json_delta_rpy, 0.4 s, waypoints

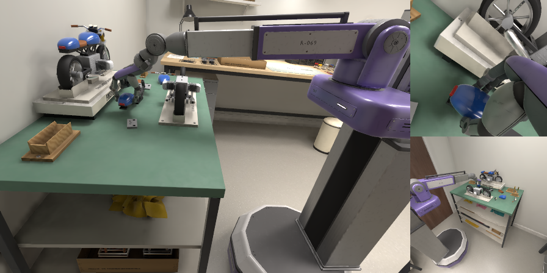R 816 -110 918, 4 -2 -100, 99 -12 4, 43, tips 16 15 122, 23 72 123, 6 74 123, -8 29 65, -16 31 57. Base. Camera 603 656 1201, -11 -87 -48, -99 7 11

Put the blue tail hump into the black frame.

{"arm": {"position": {"x": -0.2, "y": 0.7, "z": -3.5}, "grip": 0.30, "thumb": {"thumb_x": 0.8, "thumb_y": 15.1, "thumb_z": -2.5}, "index": {"index_x": -1.2, "index_y": -9.5, "index_z": -1.5}, "middle": {"middle_x": -0.1, "middle_y": -6.2, "middle_z": -1.5}, "ring": {"ring_x": -0.5, "ring_y": -0.4, "ring_z": -1.0}, "little": {"little_x": 0.2, "little_y": 0.0, "little_z": 1.3}}}
